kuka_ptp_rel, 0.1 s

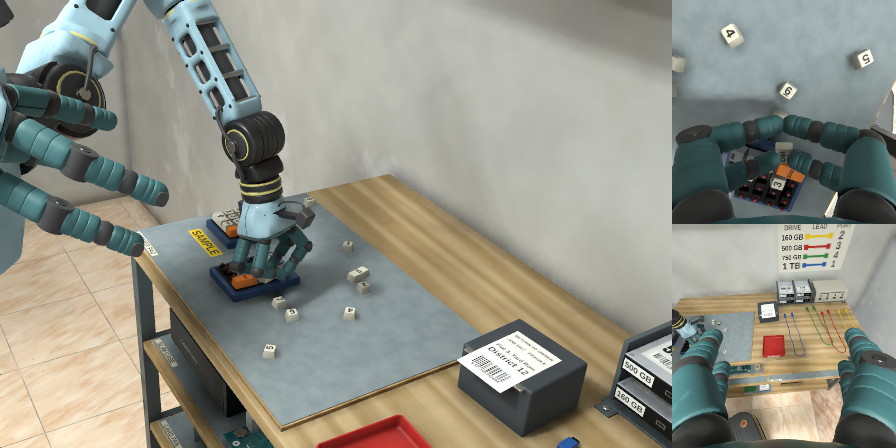R joints 77 36 -29 122 84 -84 112, 430 -33 464, 48 74 -48, 84 -55 -1, 112, tips 19 -66 131, 19 66 131, -19 66 131, -19 -66 131. L joints 26 131 -71 135 -84 27 -92, 255 452 57, 21 -3 -98, -17 -99 0, 0, tips 19 6 108, 19 -7 108, -19 -11 108, -19 11 109. Torso joints 714. Base. Camera 805 -400 705, -41 78 -48, 87 49 5

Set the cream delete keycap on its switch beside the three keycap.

L: PTP_REL {A1 0.98, A2 0.87, A3 -1.61, A4 0.48, A5 1.14, A6 -0.39, A7 -3.60}
